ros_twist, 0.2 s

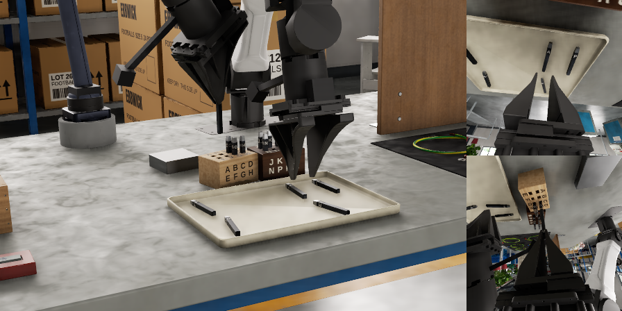R 358 61 128, -7 57 -82, -99 -12 0, 5. L 491 113 41, 25 -5 -97, 20 98 0, 25. Camera 1297 -476 330, -83 50 -26, 52 85 -3

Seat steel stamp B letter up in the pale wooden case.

right_twist: {linear: {x: 0.002, y: -0.001, z: -0.007}, angular: {x: 0.00, y: 0.00, z: 0.00}}
right_gripper: {position: 0.000}
left_twist: {linear: {x: 0.000, y: 0.000, z: 0.000}, angular: {x: 0.00, y: 0.00, z: 0.00}}
left_gripper: {position: 0.024}
